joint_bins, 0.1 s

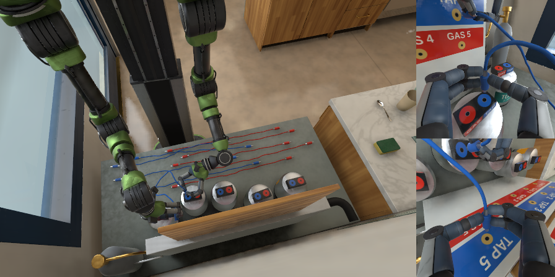R joints -22 15 94 -5 -102 -70, 552 35 330, 11 62 -78, -10 78 61, 6, tips 0 -11 126, 12 11 130, -12 13 130. L joints 9 -13 83 82 -86 -17, 458 68 253, 76 -63 -16, -64 -76 -6, 6, tips 0 11 126, 12 -11 130, -12 -13 131. Torso joints 821. Base. Camera 718 161 1250, -46 4 -89, 15 99 -3

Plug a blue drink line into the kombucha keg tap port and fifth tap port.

128 128 128 128 128 128 0 128 128 128 128 128 128 128 128 128 128 128 128 128 128 128 0 128 128 128 128 128 128 128 128 128 128 128 128 128
